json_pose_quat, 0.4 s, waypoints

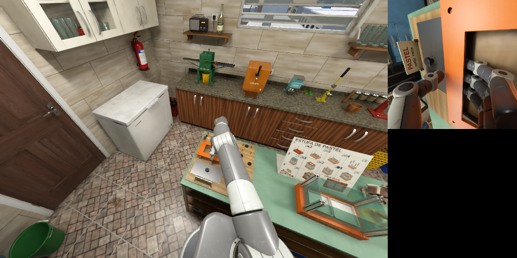R 583 234 53, -62 0 -79, 78 -10 -61, 35, tips 0 -29 175, 30 30 178, 0 29 178, -30 26 178. Base. Camera 17 184 935, 66 24 -72, 34 -94 0
{"arm": {"position": [0.583, 0.234, 0.053], "rotation": [0.219, -0.700, -0.635, 0.242], "gripper": 0.035, "thumb": [0.000, -0.029, 0.175], "index": [0.030, 0.030, 0.178], "middle": [0.000, 0.029, 0.178], "ring": [-0.030, 0.026, 0.178]}, "base": [0.000, 0.000, 0.000]}

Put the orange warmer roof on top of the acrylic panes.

{"arm": {"position": [0.582, 0.232, 0.057], "rotation": [0.263, -0.650, -0.658, 0.273], "gripper": 0.034, "index": [0.030, 0.029, 0.178], "ring": [-0.030, 0.019, 0.176]}}
